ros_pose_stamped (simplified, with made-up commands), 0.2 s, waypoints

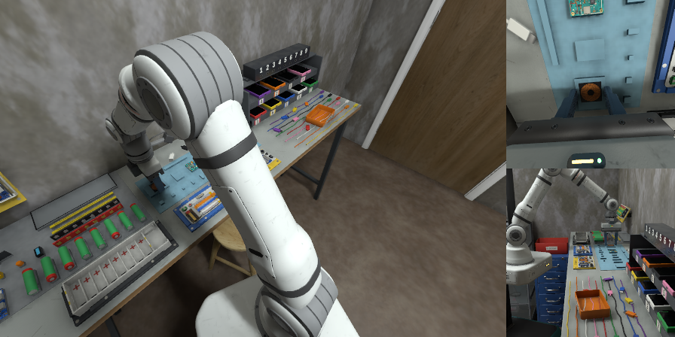R 521 243 19, 0 0 -100, -92 -39 0, 47. Camera -3 120 557, 63 -26 -73, -38 -92 0
pose: {position: {x: 0.5211, y: 0.2430, z: 0.0190}, orientation: {x: -0.834, y: 0.551, z: 0.000, w: 0.001}}
gripper: {position: 0.0472}

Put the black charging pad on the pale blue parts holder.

pose: {position: {x: 0.5200, y: 0.2425, z: 0.0228}, orientation: {x: -0.834, y: 0.551, z: 0.002, w: 0.000}}
gripper: {position: 0.0474}
